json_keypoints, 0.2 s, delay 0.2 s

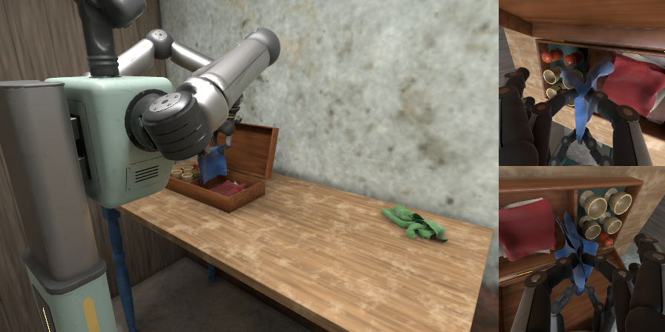R 467 191 174, 36 39 -85, -16 92 36, 0, tips 0 -11 144, 23 78 145, 0 6 144, -23 77 145. L 566 193 177, -2 39 -92, 0 -92 -39, 0, tips 0 10 143, 23 -78 145, 0 -6 145, -23 -78 145. Base. Camera -286 -742 520, 70 63 -32, 66 -75 -2
{"right": {"points": [423.9, 143.5, 275.8, 468.1, 181.5, 170.4, 465.0, 199.9, 177.7], "thumb": [0.0, -11.4, 144.1], "index": [23.0, 77.6, 145.4], "middle": [0.0, 5.9, 144.3], "ring": [-23.0, 77.5, 144.9]}, "left": {"points": [567.8, 145.3, 287.1, 566.0, 183.4, 172.9, 565.9, 201.8, 180.8], "thumb": [0.0, 10.3, 143.4], "index": [23.0, -77.6, 145.0], "middle": [0.0, -6.3, 144.6], "ring": [-23.0, -77.8, 145.2]}, "base": [0.0, 0.0, 0.000]}

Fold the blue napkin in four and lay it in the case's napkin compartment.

{"right": {"points": [424.5, 139.1, 253.7, 468.3, 179.2, 148.9, 465.1, 197.4, 156.5], "thumb": [0.0, 7.4, 134.7], "index": [23.0, 77.5, 145.5], "middle": [0.0, -19.2, 129.3], "ring": [-23.0, 77.6, 144.8]}, "left": {"points": [568.2, 141.7, 265.2, 566.3, 181.3, 151.5, 566.2, 199.6, 159.7], "thumb": [0.0, -6.6, 134.4], "index": [23.0, -77.7, 144.9], "middle": [0.0, 19.7, 129.5], "ring": [-23.0, -77.8, 144.5]}, "base": [0.0, -0.1, 0.000]}
